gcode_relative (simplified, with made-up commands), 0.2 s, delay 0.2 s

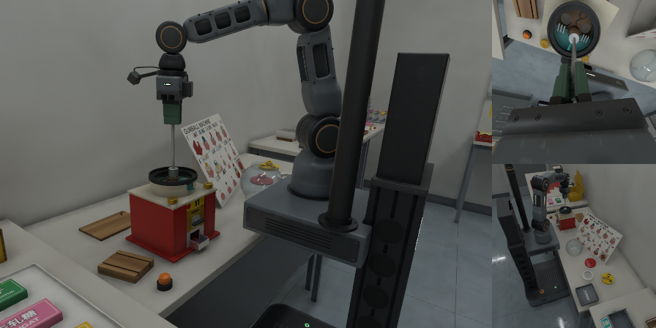R 352 274 334, 0 0 -100, 52 -85 0, 7. Base. Camera -221 855 464, 50 -82 -29, -85 -53 5

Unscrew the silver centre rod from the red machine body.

G91 G1 X0.0 Y0.0 Z0.0 A-0.2 B0.1 C-3.1 S22.4
